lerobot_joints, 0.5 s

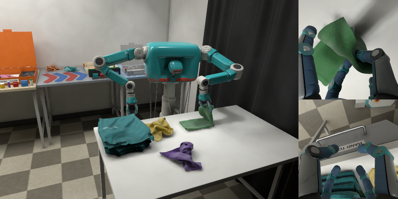R joints 17 82 -72 138 26 -57 38, 218 -345 848, 21 5 -98, 74 64 19, 50, tips 0 -32 123, 32 0 123, 0 32 123, -31 0 123. L joints 64 42 -77 110 72 -96 3, 366 187 939, -5 23 -97, -19 95 24, 2, tips 0 20 121, 75 0 122, 0 5 118, -76 0 122. Torso joints 555. Base. Camera 1773 -472 1615, -91 15 -39, 15 99 3
{"right_j1.pos": 17.2, "right_j2.pos": 81.7, "right_j3.pos": -72.5, "right_j4.pos": 137.7, "right_j5.pos": 26.0, "right_j6.pos": -56.6, "right_j7.pos": 38.4, "right_grip.pos": 40, "right_thumb_x.pos": 0.0, "right_thumb_y.pos": -31.9, "right_thumb_z.pos": 122.7, "right_index_x.pos": 31.7, "right_index_y.pos": 0.0, "right_index_z.pos": 123.2, "right_middle_x.pos": 0.0, "right_middle_y.pos": 31.5, "right_middle_z.pos": 122.8, "right_ring_x.pos": -31.5, "right_ring_y.pos": 0.0, "right_ring_z.pos": 122.8, "left_j1.pos": 64.1, "left_j2.pos": 41.7, "left_j3.pos": -77.1, "left_j4.pos": 110.4, "left_j5.pos": 71.8, "left_j6.pos": -95.9, "left_j7.pos": 2.6, "left_grip.pos": 2, "left_thumb_x.pos": 0.0, "left_thumb_y.pos": 20.4, "left_thumb_z.pos": 121.4, "left_index_x.pos": 75.3, "left_index_y.pos": 0.0, "left_index_z.pos": 121.6, "left_middle_x.pos": 0.0, "left_middle_y.pos": 4.8, "left_middle_z.pos": 117.6, "left_ring_x.pos": -75.9, "left_ring_y.pos": 0.0, "left_ring_z.pos": 121.9, "t1.pos": 554.9, "forward.pos": 0.0, "left.pos": 0.0, "turn_left.pos": 0.0}

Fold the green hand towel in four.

{"right_j1.pos": 17.2, "right_j2.pos": 81.7, "right_j3.pos": -72.5, "right_j4.pos": 137.7, "right_j5.pos": 26.0, "right_j6.pos": -56.7, "right_j7.pos": 38.4, "right_grip.pos": 40, "right_thumb_x.pos": 0.0, "right_thumb_y.pos": -32.0, "right_thumb_z.pos": 122.7, "right_index_x.pos": 31.7, "right_index_y.pos": 0.0, "right_index_z.pos": 122.8, "right_middle_x.pos": 0.0, "right_middle_y.pos": 31.4, "right_middle_z.pos": 122.8, "right_ring_x.pos": -32.0, "right_ring_y.pos": 0.0, "right_ring_z.pos": 122.7, "left_j1.pos": 66.0, "left_j2.pos": 29.1, "left_j3.pos": -80.1, "left_j4.pos": 98.1, "left_j5.pos": 70.6, "left_j6.pos": -98.3, "left_j7.pos": 3.3, "left_grip.pos": 0, "left_thumb_x.pos": 0.0, "left_thumb_y.pos": 1.2, "left_thumb_z.pos": 111.0, "left_index_x.pos": 75.9, "left_index_y.pos": 0.0, "left_index_z.pos": 121.5, "left_middle_x.pos": 0.0, "left_middle_y.pos": 26.3, "left_middle_z.pos": 97.0, "left_ring_x.pos": -76.2, "left_ring_y.pos": 0.0, "left_ring_z.pos": 121.8, "t1.pos": 554.9, "forward.pos": -0.1, "left.pos": 0.0, "turn_left.pos": 0.0}
